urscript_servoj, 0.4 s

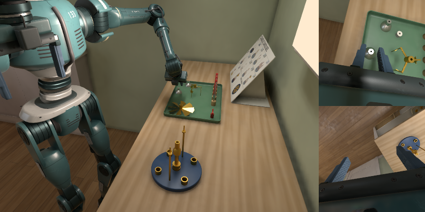R joints 129 56 -100 115 -61 101 -120, 361 -229 404, 0 0 -100, 0 100 0, 110. L joints 86 77 -127 109 51 -89 -26, 285 531 68, -21 64 -74, 95 31 0, 28. Torso joints 494. Base. Camera 815 -423 598, -48 70 -53, 83 56 -1
servoj([2.2472, 0.9738, -1.7462, 2.0088, -1.0633, 1.7602, -2.0908]) # right
rq_move(0) # right
servoj([1.4958, 1.3457, -2.2167, 1.9075, 0.8871, -1.5576, -0.4486]) # left
rq_move(190) # left
set_torso([0.494])
set_base([0.000, 0.000, 0.0000])

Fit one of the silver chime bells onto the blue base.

servoj([2.2440, 0.9758, -1.7484, 2.0129, -1.0671, 1.7560, -2.0904]) # right
servoj([1.3270, 1.3231, -2.0905, 1.8460, 0.8561, -1.5206, -0.4454]) # left
set_torso([0.496])
set_base([0.000, 0.000, -0.0002])
